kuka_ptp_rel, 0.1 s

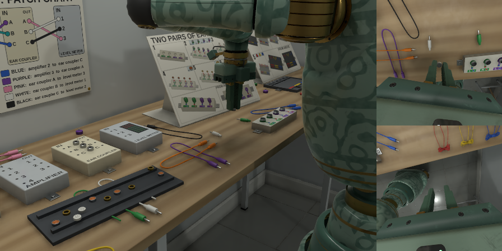R joints 125 100 -104 134 138 -124 63, 308 -414 193, 1 1 -100, 26 -97 -1, 25. L joints 103 39 -107 130 110 -93 114, 361 140 94, -1 1 -100, -9 -100 -1, 13. Torso joints 286. Base. Camera -366 832 405, 76 -55 -35, -59 -81 0

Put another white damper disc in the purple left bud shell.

L: PTP_REL {A1 0.01, A2 -4.80, A3 0.45, A4 -2.96, A5 0.87, A6 0.50, A7 2.16}
L: GRIP(11.7)
